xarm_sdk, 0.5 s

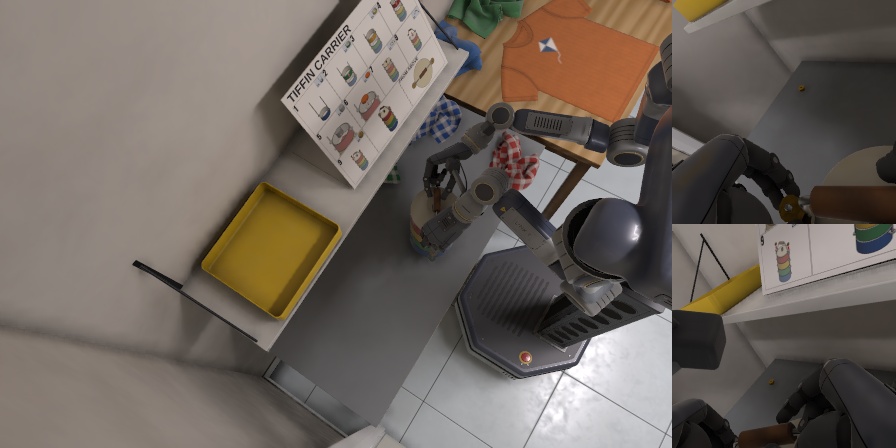R 404 107 301, -31 85 -44, 94 34 0, 9, tips 15 30 124, 15 64 125, 6 43 74, -10 40 66, -21 39 60. L 354 192 254, 0 0 -100, -46 -89 0, 15, tips 16 -30 124, 24 -61 125, 6 -59 124, -10 -40 62, -21 -40 56. Base. Camera 207 579 1484, 29 -21 -93, -82 -55 -13
right.set_servo_cartesian([403.6, 106.9, 301.3, 179.4, -64.1, 110.6])
right.set_gripper_position(77)
right.move_thumb(14.8, 29.9, 124.4)
right.move_index(15.1, 63.8, 125.1)
right.move_middle(6.5, 43.2, 73.9)
right.move_ring(-9.7, 40.1, 66.0)
right.move_little(-21.3, 39.2, 59.6)
left.set_servo_cartesian([353.6, 191.8, 254.1, 179.7, 0.1, -27.3])
left.set_gripper_position(133)
left.move_thumb(15.6, -29.8, 123.9)
left.move_index(24.3, -60.6, 125.5)
left.move_middle(6.1, -59.0, 124.4)
left.move_ring(-9.9, -40.1, 62.5)
left.move_little(-21.1, -39.5, 56.3)
base.move(0.0, 0.0, 0.0)

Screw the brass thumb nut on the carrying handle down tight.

right.set_servo_cartesian([403.6, 106.8, 301.2, 179.3, -64.1, 110.6])
right.set_gripper_position(61)
right.move_thumb(15.0, 30.9, 124.0)
right.move_index(14.7, 63.6, 125.0)
right.move_middle(6.4, 43.1, 73.9)
right.move_ring(-9.7, 40.1, 65.6)
right.move_little(-20.9, 39.4, 58.7)
left.set_servo_cartesian([352.6, 192.2, 254.3, 179.8, -0.1, -57.2])
left.set_gripper_position(0)
left.move_thumb(17.5, -58.8, 112.9)
left.move_index(20.9, -44.0, 119.1)
left.move_middle(5.7, -48.0, 119.4)
left.move_ring(-9.8, -40.5, 57.4)
left.move_little(-21.0, -40.5, 52.2)
